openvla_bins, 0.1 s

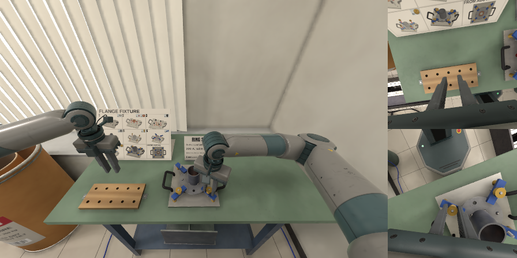R 66 263 555, 0 82 58, -87 -28 40, 27. L -341 168 542, 0 81 58, 100 0 0, 29. Base. Head 0 35. Camera 749, 0 -81 -58

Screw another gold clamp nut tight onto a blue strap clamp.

128 128 128 130 156 148 32 128 128 128 128 128 128 57 128 128 128 128 128
